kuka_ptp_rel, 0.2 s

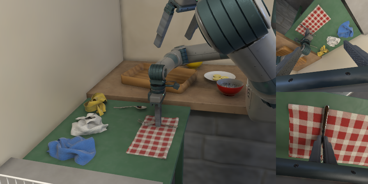R joints 73 29 -84 116 -105 94 -94, 504 -89 22, 0 0 -100, 0 100 0, 7. L joints 147 53 -89 128 -54 83 -134, 388 175 491, 39 -27 -88, 58 82 0, 128. Torso joints 745. Base. Camera 241 1066 694, 27 -88 -39, -96 -28 -4

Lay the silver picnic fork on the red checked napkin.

R: PTP_REL {A1 -0.09, A2 -0.03, A3 -0.07, A4 -0.08, A5 -0.13, A6 -0.08, A7 -0.04}
R: GRIP(0.3)
